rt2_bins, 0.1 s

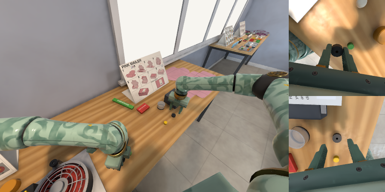R 483 -361 867, 0 0 -100, -79 -61 0, 50. L 313 15 883, 0 0 -100, 87 -49 0, 26. Base. Camera 144 -28 1384, 70 -25 -67, -34 -94 0

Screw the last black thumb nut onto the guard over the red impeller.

0 128 128 128 128 128 128 139 128 128 131 128 128 165 218 128 128 128
